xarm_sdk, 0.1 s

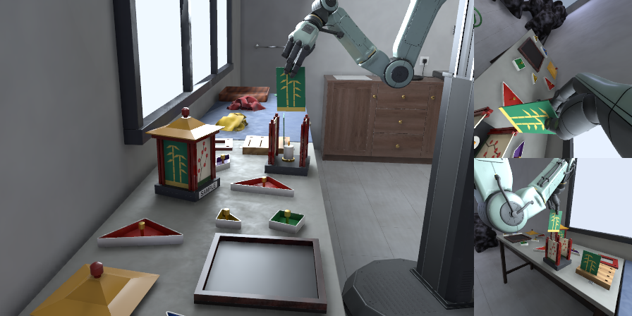R 567 4 359, 41 -14 -90, 43 90 6, 0, tips 20 46 148, 31 65 150, 8 64 149, -13 51 67. Base. Camera 943 1405 515, -13 -94 -30, -99 14 0
arm.set_servo_cartesian([566.5, 3.7, 359.5, 176.0, 25.5, 152.5])
arm.set_gripper_position(0)
arm.move_thumb(19.9, 46.4, 148.1)
arm.move_index(31.4, 64.9, 150.2)
arm.move_middle(8.2, 64.0, 148.8)
arm.move_ring(-13.4, 51.4, 67.3)
base.move(0.0, 0.0, 0.0)

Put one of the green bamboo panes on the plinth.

arm.set_servo_cartesian([566.7, 11.3, 339.4, 175.5, 25.3, 155.8])
arm.move_thumb(21.3, 53.4, 145.8)
arm.move_index(30.0, 60.2, 148.6)
arm.move_middle(7.8, 60.4, 147.1)
arm.move_ring(-13.3, 50.6, 67.8)
base.move(-0.1, 0.0, 0.0)
